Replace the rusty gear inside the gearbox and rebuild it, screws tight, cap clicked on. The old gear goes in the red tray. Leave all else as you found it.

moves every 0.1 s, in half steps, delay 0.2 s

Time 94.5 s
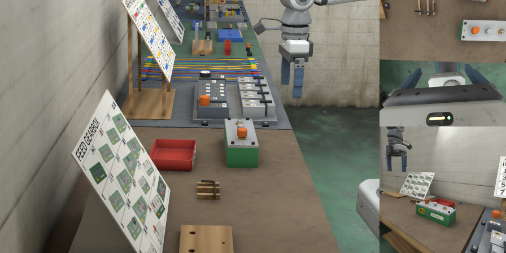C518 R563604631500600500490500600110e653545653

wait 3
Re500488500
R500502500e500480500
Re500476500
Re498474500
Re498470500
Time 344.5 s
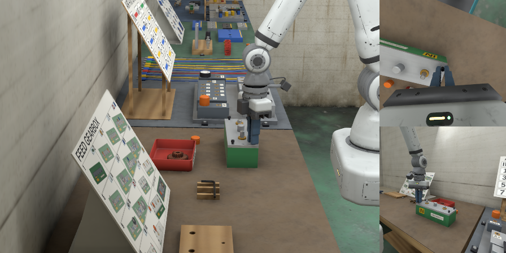C518 R544648655501600500555500416010e595512654

R502500502500380500500
R502500500500380500500
R500500500500382500500
R500500500500382500500
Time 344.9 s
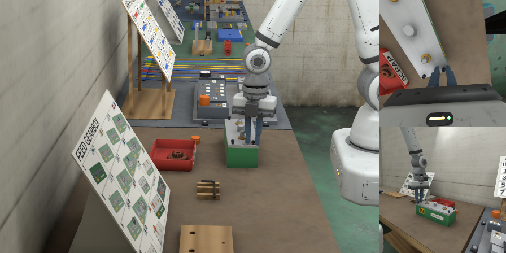C518 R544648655500600500600500492015e595512654

R500500500500382500500
R500500500500382500500
R500500500500380500500
R500500500502380500500
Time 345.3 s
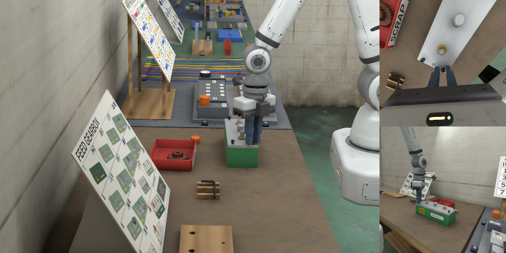C518 R544648655500600500569500572015e595512655

R500500500502382500500
R500498500500382500500
R500498500500382500500
R500500500500382500500
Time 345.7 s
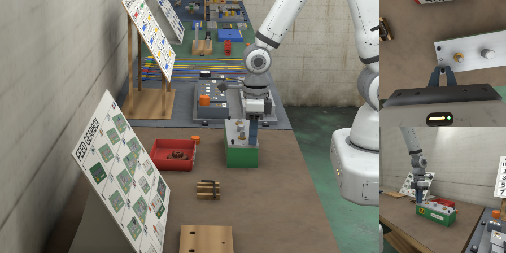C518 R544648655500600500486500599015e595512654

R500500500500380500500
R500500500500380500500
R500500500502382500500
R500500500502382500500
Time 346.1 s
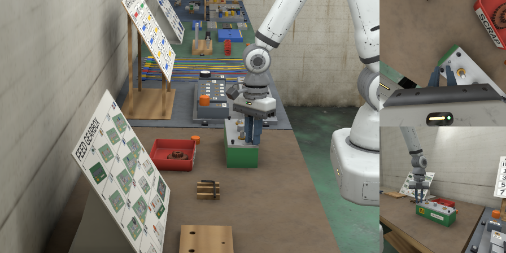C518 R544648655500600499414500551015e595512655

R500500500500382500500
R500498500500382500500
R500498500500382500500
R500500500500380500500
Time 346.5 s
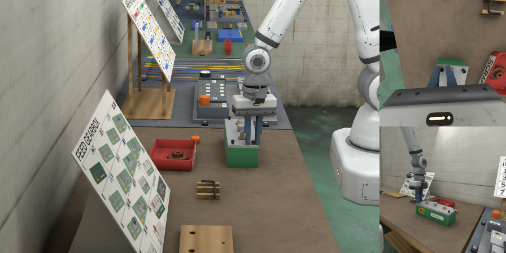C518 R544648655500600500406500465015e595512654

R502500500500380500500
R502500500500398500484
R500500500500482500500
R500500500500570500500
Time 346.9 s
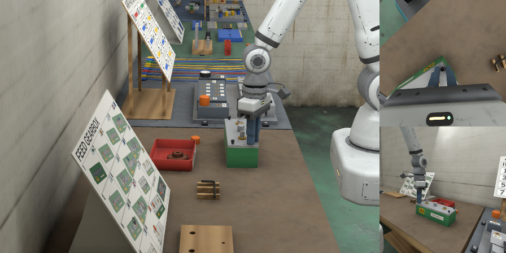C518 R544648655500600500465500406014e595512654

R498500500500612500500
R498500498500620500500
R498500498500620500500
R498500498500620502500
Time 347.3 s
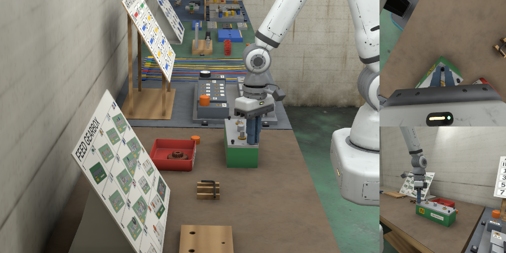C518 R544648655500600500414500449009e595512654

R498500498500620502500
R496500498500620500500
R496500498498622500500
R496500498500622502500
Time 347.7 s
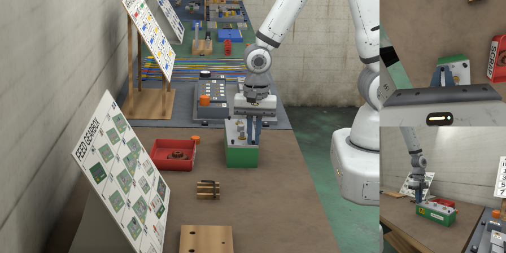C518 R544648655501600500406500535009e595512654

R496500498500620502500
R494500498500620502500
R494500498500620502500
R494500500500620502500
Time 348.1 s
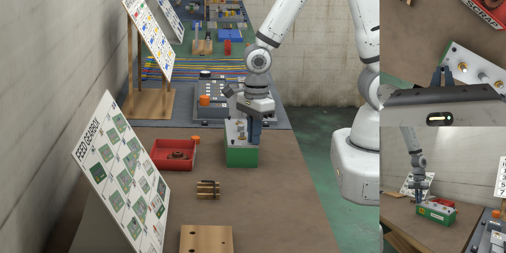C518 R544648655501600500469500595009e595512654

R494500500500620502500
R494500500500620502500
R494500502500622502500
R494500502500622502500
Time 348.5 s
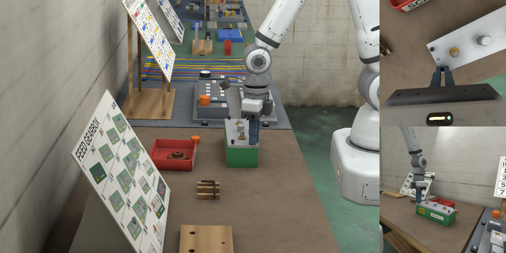C518 R544648655501600500555499584009e595512654

R496500502500620502500
R496500502500620502500
R496500502502620502500
R496500502502620500500
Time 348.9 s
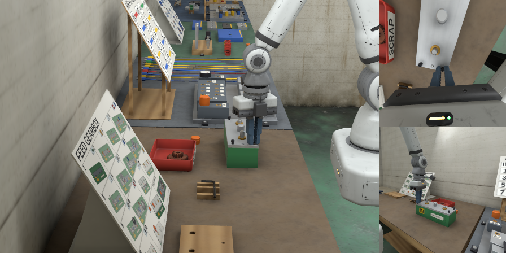C518 R544648655501600500600499509009e595512654

R496500502500620500500
R498500502500622502500
R498500502502622502500
R498500502502612500500
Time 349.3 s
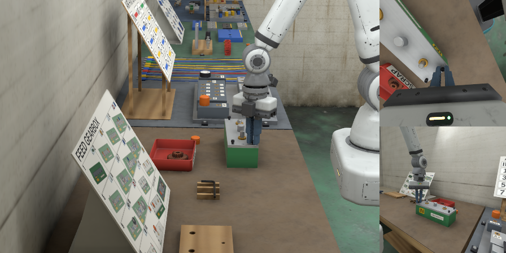C518 R544648655500600500569499428009e595512654

R498500502500568500500
R498500500500524502500
hold
R498500500500500500500
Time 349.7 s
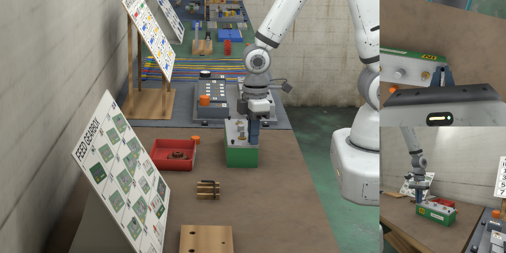C518 R544648655500600500522500403009e595512654

hold
hold
R498500500500450500510
R498500500500400500507
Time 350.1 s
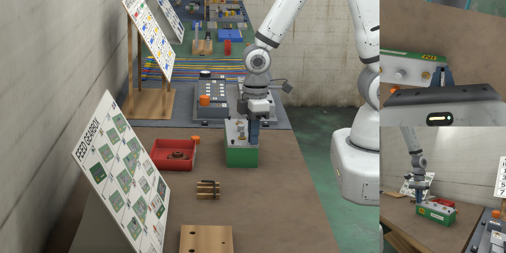C518 R544648655500600500522500402009e595512654

R498500500500380500500
R500500500500380500500
R502498500500382500500
R502498500500382500500
